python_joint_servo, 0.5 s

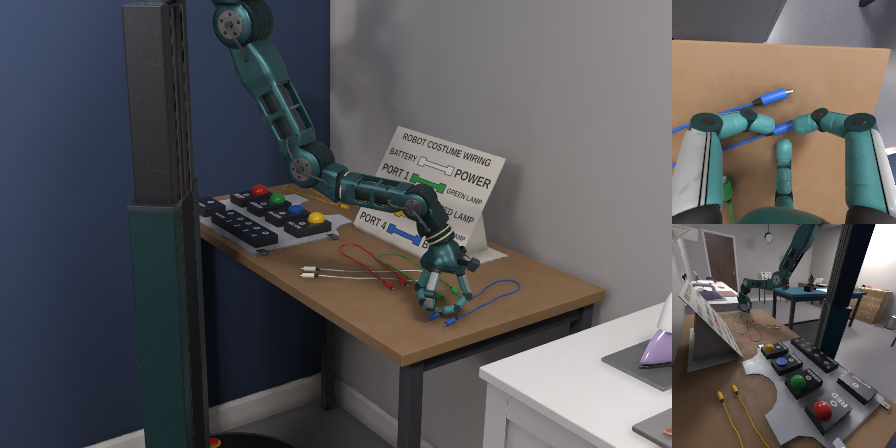R joints 21 23 64 5 -53 143, 520 -207 15, -11 -29 -95, -98 -14 15, 24, tips 0 -21 136, 18 10 137, -18 10 137. Torso joints 812. Base. Camera 464 -1978 825, -9 94 -33, 100 9 0
arm.servo_j([0.362, 0.395, 1.120, 0.089, -0.924, 2.488])
arm.gripper.move(0.024)
arm.move_thumb(0.000, -0.021, 0.136)
arm.move_index(0.018, 0.010, 0.137)
arm.move_middle(-0.018, 0.010, 0.137)
torso.move(0.812)
base.move(0.000, 0.000, 0.000)

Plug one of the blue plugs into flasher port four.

arm.servo_j([0.369, 0.397, 1.102, 0.097, -0.906, 2.476])
arm.move_thumb(0.000, -0.021, 0.137)
arm.move_index(0.017, 0.010, 0.137)
arm.move_middle(-0.017, 0.010, 0.137)
